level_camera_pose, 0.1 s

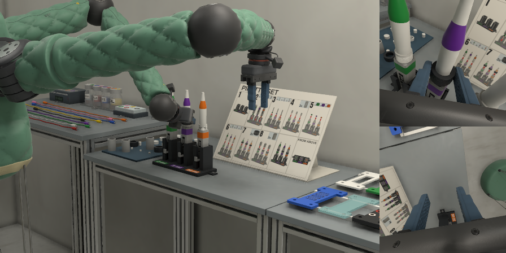R 203 318 1835, 0 100 0, -71 0 -70, 46. L -11 423 2127, 35 37 86, 93 0 -38, 37. Camera 591, 0 20 98, 100 0 0
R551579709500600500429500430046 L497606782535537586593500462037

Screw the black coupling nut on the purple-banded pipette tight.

L497606782565538566571500430031
